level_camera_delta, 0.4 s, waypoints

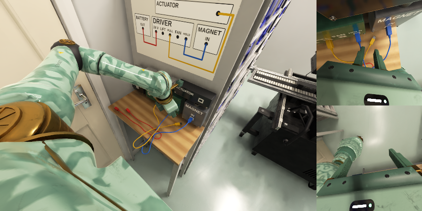R 426 291 -219, 0 100 0, 76 0 -65, 110. L 66 439 391, 32 93 20, 42 5 -91, 27. Base. Head 41 45. Camera 551, 0 71 71, 100 0 0

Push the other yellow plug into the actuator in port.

R500500500 L509528488500527506500 B500500500
